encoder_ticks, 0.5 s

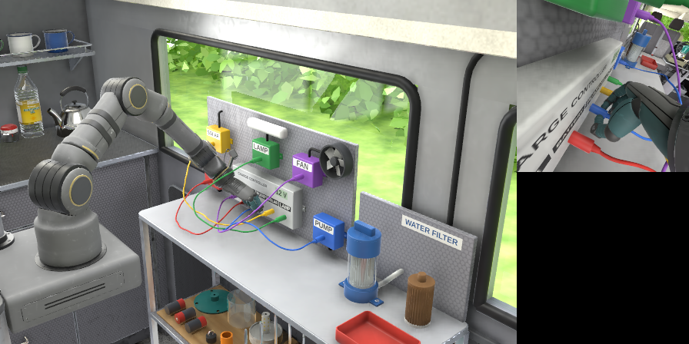R joints -26 51 -11 88 125 -45 -20, 594 38 53, 47 1 -88, 1 -100 0, 5, tips 14 27 91, 15 51 92, 6 37 62. Torso joints 578. Base. Camera -295 -1134 747, 57 74 -37, 79 -61 -1
1748,2624,1924,3048,3475,1534,1823,5,14,27,91,15,51,92,6,37,62,578,0,0,2048

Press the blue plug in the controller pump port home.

1752,2627,1926,3040,3477,1532,1817,0,16,40,83,18,37,83,6,37,59,578,0,0,2048
